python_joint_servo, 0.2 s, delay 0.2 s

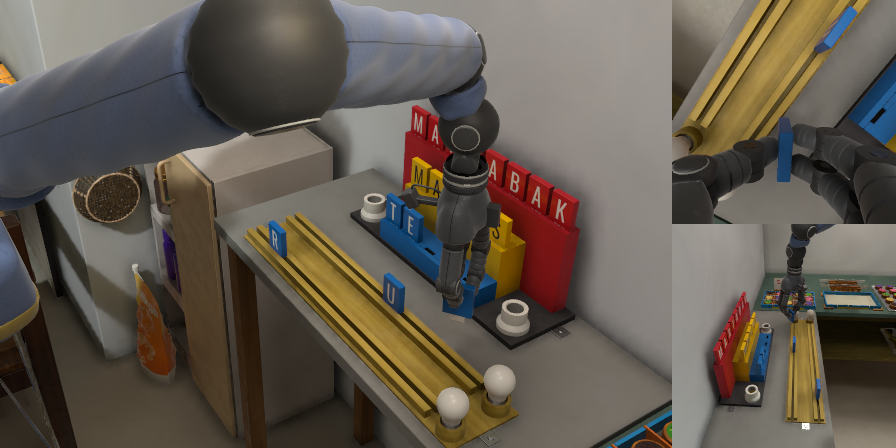R joints -7 118 -4 114 -66 18 101, 558 -661 127, 4 -1 -100, 95 31 3, 7, tips 0 -15 176, 15 15 178, -15 15 178. Torso joints 570. Camera -242 -1166 841, 61 57 -54, 68 -73 0
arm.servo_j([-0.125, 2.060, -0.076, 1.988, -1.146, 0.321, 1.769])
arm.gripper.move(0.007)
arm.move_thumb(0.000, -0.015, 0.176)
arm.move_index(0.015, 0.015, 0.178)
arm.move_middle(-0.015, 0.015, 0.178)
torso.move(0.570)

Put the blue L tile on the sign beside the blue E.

arm.servo_j([-0.224, 2.153, 0.016, 2.025, -1.040, 0.332, 1.066])
arm.gripper.move(0.000)
arm.move_thumb(0.000, -0.007, 0.173)
arm.move_index(0.015, 0.008, 0.176)
arm.move_middle(-0.015, 0.009, 0.175)
